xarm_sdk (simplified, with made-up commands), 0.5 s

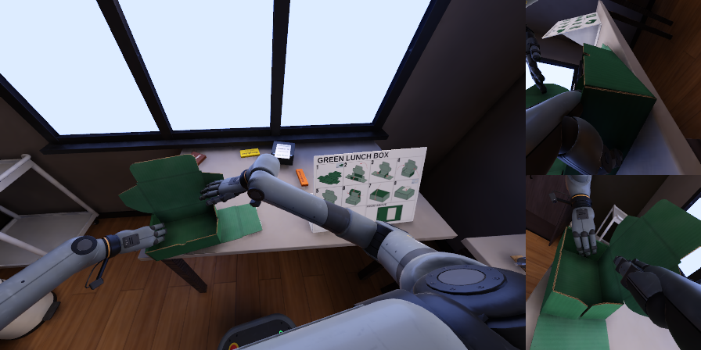R 500 4 909, 3 11 -99, 45 88 11, 27, tips 56 104 74, 33 142 96, 6 153 101, -22 144 97. L 503 286 805, 59 -7 -80, -1 100 -10, 5, tips 13 -36 122, 24 -57 124, 6 -58 124, -14 -60 120. Base. Head -14 46. Camera 122 -23 1428, 68 -17 -72, -25 -97 0
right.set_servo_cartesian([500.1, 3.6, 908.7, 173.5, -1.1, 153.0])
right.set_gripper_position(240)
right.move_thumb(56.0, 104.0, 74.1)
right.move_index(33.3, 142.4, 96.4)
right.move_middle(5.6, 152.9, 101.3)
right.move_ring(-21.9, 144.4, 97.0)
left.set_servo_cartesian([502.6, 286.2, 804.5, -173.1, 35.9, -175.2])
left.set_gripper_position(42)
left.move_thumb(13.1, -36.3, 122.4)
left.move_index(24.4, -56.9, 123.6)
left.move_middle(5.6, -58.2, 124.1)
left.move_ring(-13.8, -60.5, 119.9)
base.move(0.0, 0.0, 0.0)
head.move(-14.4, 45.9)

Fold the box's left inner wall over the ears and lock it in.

right.set_servo_cartesian([504.4, 0.1, 912.3, 175.3, -0.2, 151.7])
right.set_gripper_position(246)
right.move_thumb(58.2, 103.0, 74.1)
right.move_index(33.3, 142.0, 96.4)
right.move_middle(5.6, 153.0, 101.2)
right.move_ring(-21.8, 144.1, 96.4)
left.set_servo_cartesian([503.8, 287.8, 784.6, -173.0, 37.1, -175.6])
left.set_gripper_position(0)
left.move_thumb(17.7, -48.3, 119.0)
left.move_index(24.5, -51.7, 121.8)
left.move_middle(5.6, -55.4, 123.1)
left.move_ring(-14.2, -60.1, 119.5)
